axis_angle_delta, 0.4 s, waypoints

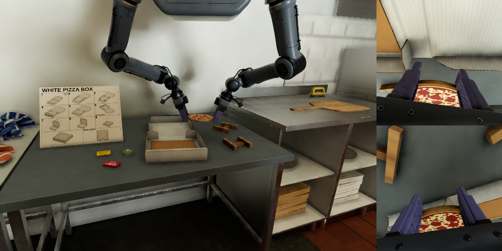R 333 -91 97, 0 37 -93, -100 0 0, 60. L 334 74 98, 0 -38 -93, 100 -1 0, 60. Base. Camera -903 -25 461, 95 7 -31, 8 -100 2

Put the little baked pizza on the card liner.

right position: 0.1 0.0 0.0; rotation: 0.54 0.22 -0.81 0.3
left position: 0.1 0.0 0.0; rotation: 0.06 0.81 0.58 0.8
base: -1.3 -0.6 2.5
